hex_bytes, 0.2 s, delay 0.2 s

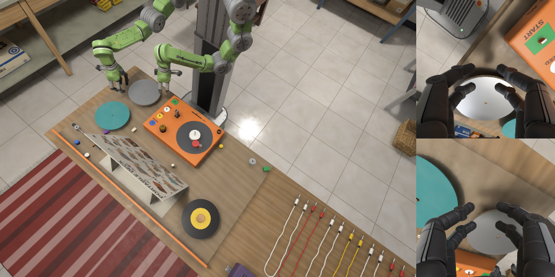R -374 1015 774, 8 100 -1, 17 0 98, 34, tips 19 -25 146, 18 25 147, -18 25 146, -18 -25 147. L -149 1025 793, -8 100 0, 3 0 -100, 33, tips 18 25 146, 18 -25 146, -18 -25 146, -18 25 146. Base. Camera 1114, 9 90 43, 100 -10 0

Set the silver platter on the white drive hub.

81281C8227F980674EBB78008008008008008008008008008008008007FC7FF804800800800BAD800800800800800800800800800800800800800800800
